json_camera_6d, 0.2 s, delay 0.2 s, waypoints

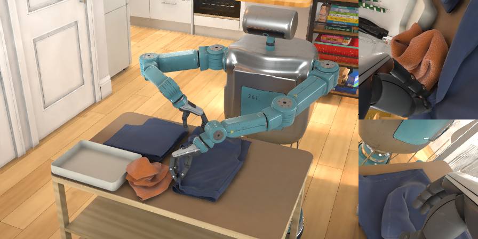R 63 38 1933, 0 88 47, 100 -2 3, 43, tips 15 18 124, 21 76 125, 4 76 125. L -4 214 1704, -18 98 7, 98 18 -7, 0, tips 15 -37 126, 23 -51 126, 5 -50 127. Base. Camera 1829, 0 -88 -47
{"right": {"position": [0.063, 0.038, 1.933], "rotation": [-0.034, -0.472, 0.881, 0.999, -0.019, 0.028], "gripper": 0.043, "thumb": [0.015, 0.018, 0.124], "index": [0.021, 0.076, 0.125], "middle": [0.004, 0.076, 0.125]}, "left": {"position": [-0.004, 0.214, 1.704], "rotation": [0.081, -0.060, 0.995, 0.980, 0.184, -0.069], "gripper": 0.000, "thumb": [0.015, -0.037, 0.126], "index": [0.023, -0.051, 0.126], "middle": [0.005, -0.050, 0.127]}, "base": [0.000, 0.000, 0.000]}

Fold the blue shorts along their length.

{"right": {"position": [0.058, 0.052, 1.945], "rotation": [-0.272, -0.452, 0.849, 0.962, -0.125, 0.241], "gripper": 0.043, "thumb": [0.015, 0.017, 0.124], "index": [0.021, 0.076, 0.125], "middle": [0.004, 0.076, 0.125]}, "left": {"position": [-0.004, 0.214, 1.704], "rotation": [0.081, -0.060, 0.995, 0.980, 0.185, -0.069], "gripper": 0.000, "thumb": [0.016, -0.057, 0.119], "index": [0.020, -0.039, 0.121], "middle": [0.005, -0.043, 0.123]}, "base": [0.000, 0.000, 0.000]}
